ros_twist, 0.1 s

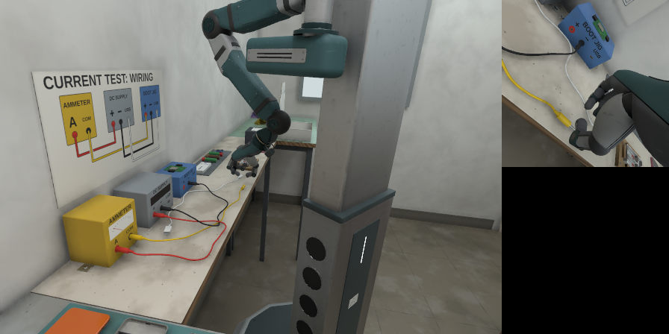R 269 75 43, 12 -18 -98, 82 57 0, 10, tips 18 29 107, 17 65 108, 6 43 74. Base. Camera -465 681 412, 71 -62 -33, -65 -76 4

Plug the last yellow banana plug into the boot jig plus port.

twist: {linear: {x: -0.010, y: 0.005, z: -0.055}, angular: {x: -0.03, y: -0.01, z: 0.03}}
gripper: {position: 0.010}
thumb: {thumb_x: 0.000, thumb_y: 0.000, thumb_z: 0.000}
index: {index_x: 0.000, index_y: 0.000, index_z: 0.000}
middle: {middle_x: 0.000, middle_y: 0.000, middle_z: 0.000}
cmd_vel: {linear: {x: 0.000, y: 0.000}, angular: {z: 0.00}}
